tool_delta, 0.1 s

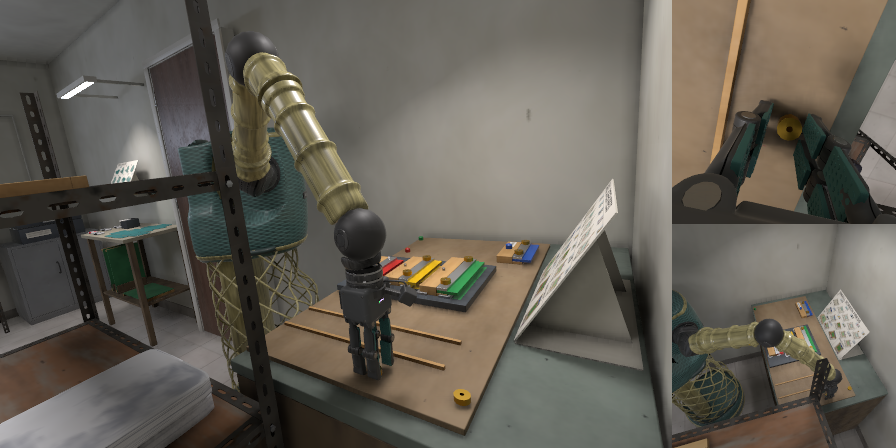R 24 364 564, 0 100 0, -60 0 -80, 35. Camera 404, -2 19 98, 99 12 0

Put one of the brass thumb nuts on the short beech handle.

R500500503
